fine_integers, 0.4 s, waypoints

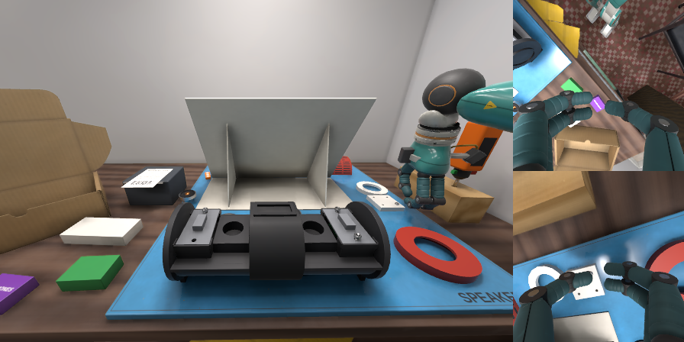R 490 -430 850, 8 -13 -99, -91 39 -13, 14, tips 0 -16 130, 12 15 131, -12 15 130. L 336 252 998, 1 -1 -100, -63 77 -1, 15, tips 0 17 129, 12 -15 131, -12 -15 131. Base. Head -9 23. Camera 199 -15 1074, 91 -15 -39, -16 -99 0
48983,-43022,85039,17119,-26207,2482,1403,0,-1631,12962,1151,1507,13079,-1151,1457,13033,33568,25184,99796,-10535,29516,-145,1488,0,1673,12924,1151,-1539,13066,-1151,-1512,13073,0,0,0,-1636,3984

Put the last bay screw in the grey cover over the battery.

50711,-42529,84901,8606,-30363,737,1437,0,-1593,12917,1151,1446,13044,-1151,1468,12998,33598,25183,99771,-10536,29522,-146,1497,0,1678,12915,1151,-1549,13058,-1151,-1522,13066,-1,2,-2,-1636,3982
